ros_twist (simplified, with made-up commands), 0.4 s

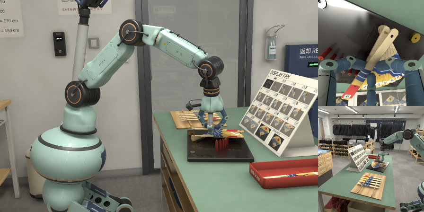R 473 -293 69, 7 16 -99, 39 91 17, 23, tips 0 -21 132, 16 10 132, -16 10 132. Base. Camera 115 -1495 452, 12 97 -22, 99 -13 -3

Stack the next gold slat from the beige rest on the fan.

twist: {linear: {x: 0.001, y: 0.000, z: -0.011}, angular: {x: 0.00, y: 0.00, z: 0.00}}
gripper: {position: 0.008}
thumb: {thumb_x: 0.000, thumb_y: 0.000, thumb_z: 0.000}
index: {index_x: 0.000, index_y: 0.000, index_z: 0.000}
middle: {middle_x: 0.000, middle_y: 0.000, middle_z: 0.000}
cmd_vel: {linear: {x: 0.000, y: 0.000}, angular: {z: 0.000}}
